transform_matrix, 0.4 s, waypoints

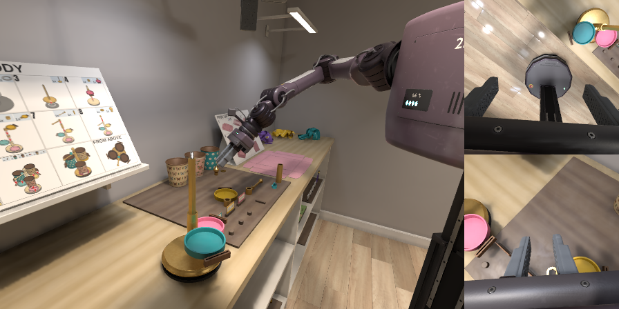R 495 -359 186, 66 10 -75, 16 -99 0, 28. L 499 117 521, 0 0 -100, 0 -100 0, 110. Base. Camera 557 398 443, -12 -95 -29, -99 12 4
right matrix: 0.737 0.156 0.658 0.495 0.119 -0.988 0.101 -0.359 0.666 0.004 -0.746 0.186; gripper: 0.028
left matrix: 1.000 0.000 -0.002 0.499 0.000 -1.000 0.002 0.117 -0.002 -0.002 -1.000 0.521; gripper: 0.110
base: 0.000 0.000 0.000

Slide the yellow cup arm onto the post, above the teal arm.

right matrix: 0.732 0.187 0.655 0.455 0.143 -0.982 0.120 -0.382 0.666 0.006 -0.746 0.087; gripper: 0.038
left matrix: 1.000 0.000 -0.001 0.499 0.000 -1.000 0.001 0.117 -0.001 -0.001 -1.000 0.521
